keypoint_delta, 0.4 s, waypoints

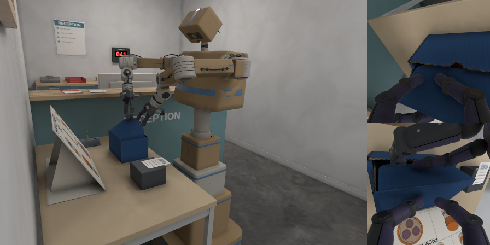R -272 300 1157, 14 88 -45, 54 -45 -71, 15, tips 0 -16 145, 0 17 147. L -235 344 1197, -60 79 15, 31 40 -86, 17, tips 0 17 147, 0 -16 146. Base. Camera 494, 1 26 96, 100 -4 0

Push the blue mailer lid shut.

R511522508498502503503498496t500498501i500501500 L527496505500501494498498502t500500499i500500500 B500500500
